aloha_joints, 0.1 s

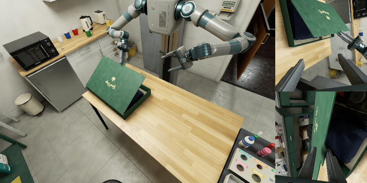R joints 35 50 -62 142 -163 69 -19, 522 -130 291, 68 39 -62, -68 0 -74, 25. L joints 36 74 -29 110 -54 76 -154, 486 322 433, 1 -79 -61, 0 -61 79, 90. Torso joints 929. Base. Camera 1126 702 978, -45 -51 -74, -66 74 -11
[0.625, 1.293, -0.511, 1.911, -0.938, 1.328, -2.685, 0.70, 0.613, 0.879, -1.077, 2.479, -2.849, 1.208, -0.328, 0.19, 0.929, 0.000, 0.000, 0.000]

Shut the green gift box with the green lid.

[0.624, 1.293, -0.512, 1.911, -0.938, 1.328, -2.685, 0.70, 0.388, 0.812, -0.871, 2.474, -2.876, 1.208, -0.482, 0.19, 0.929, 0.000, 0.000, 0.000]
